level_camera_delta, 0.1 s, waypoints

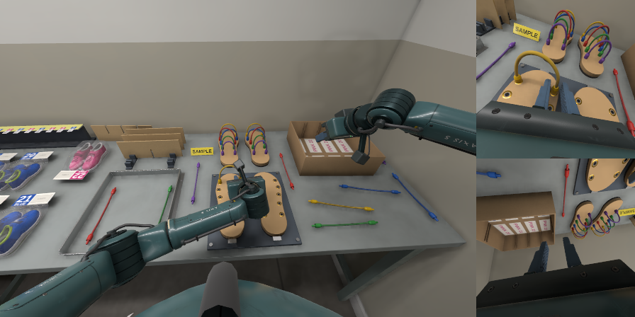R 265 322 466, -14 76 64, -98 -1 -20, 30. L 8 484 447, -16 50 85, 98 -1 19, 20. Base. Camera 538, 0 66 75, 100 0 0

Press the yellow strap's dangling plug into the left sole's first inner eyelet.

R500499500500500500500 L500499500500500500498 B500500500
